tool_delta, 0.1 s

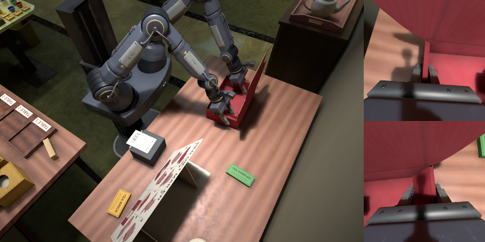R 164 907 621, 47 84 -26, -49 0 -87, 56. L 270 932 817, 43 87 -24, -48 0 -88, 18. Base. Camera 955, -6 83 56, 100 7 0

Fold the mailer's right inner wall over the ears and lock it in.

R496517509500498500480 L496500508500502500500 B500500500
